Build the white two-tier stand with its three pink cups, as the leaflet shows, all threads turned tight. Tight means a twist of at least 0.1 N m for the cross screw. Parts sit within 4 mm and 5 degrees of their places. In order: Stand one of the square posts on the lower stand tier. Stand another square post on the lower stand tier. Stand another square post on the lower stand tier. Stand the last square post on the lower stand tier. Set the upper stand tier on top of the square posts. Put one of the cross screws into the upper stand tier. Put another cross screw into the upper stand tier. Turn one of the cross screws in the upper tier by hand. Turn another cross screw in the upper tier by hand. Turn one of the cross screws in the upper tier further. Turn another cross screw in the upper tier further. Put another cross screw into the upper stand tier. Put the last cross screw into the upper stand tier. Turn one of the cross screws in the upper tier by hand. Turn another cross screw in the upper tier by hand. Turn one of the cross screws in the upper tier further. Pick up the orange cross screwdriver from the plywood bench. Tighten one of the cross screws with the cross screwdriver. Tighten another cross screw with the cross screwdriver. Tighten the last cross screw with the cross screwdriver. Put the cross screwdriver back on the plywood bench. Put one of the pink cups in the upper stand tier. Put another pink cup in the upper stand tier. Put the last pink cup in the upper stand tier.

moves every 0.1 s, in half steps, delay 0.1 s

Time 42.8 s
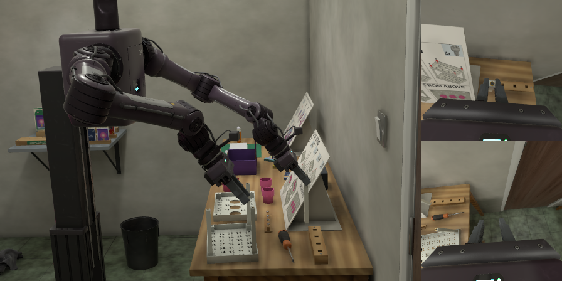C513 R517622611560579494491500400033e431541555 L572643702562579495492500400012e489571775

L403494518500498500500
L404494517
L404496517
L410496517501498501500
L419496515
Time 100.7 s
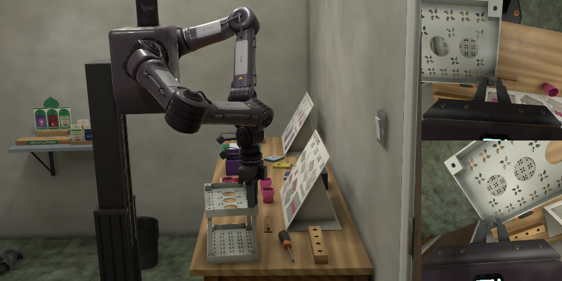C513 R524646664501600500528500596020e480560609 L524646723500600500489500599020e527513765

R499500499499380499500 L499500501499382501500e526594590
R499500501499380499500 L500500503500384500500e515586576
R500500503499380499500 L500500506501384501500
R499500501500382500500 L499500501500382500500
R497500500500382500500e508488500 L497500500500382500500
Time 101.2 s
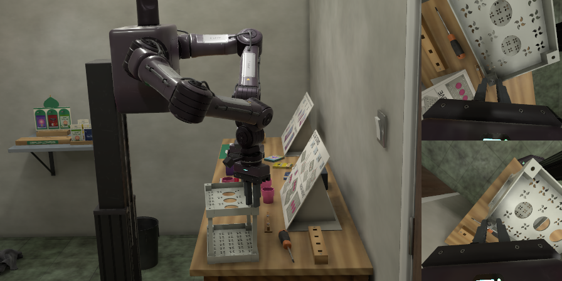C513 R524646665501600500425500566021e483554608 L524646724499600500406500533020e532533783

R497500500500382500500 L497500500500382500500
R499500501499382499500 L499500501500382500500
R499500501499382499500 L499500501500384500500
R499500501500382500500e511486503 L498500504500382500500e497520508
R497500500500382500500 L497500503500382500500
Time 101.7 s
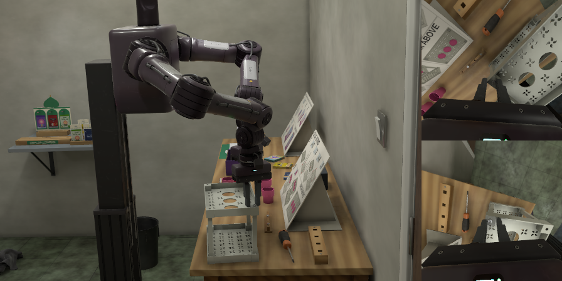C513 R524646664501600500408501462021e484552608 L524646723500600500429499430020e531544789

R499500499499382499500 L499500501500382500500
R499500501499382499500 L499500501500384500500
R500500500499380499500 L499500501500384500500e495520507
R500500500499382499500 L499500501500382500500e500502500
R500500500499382499500 L497500503501382501500e500504500
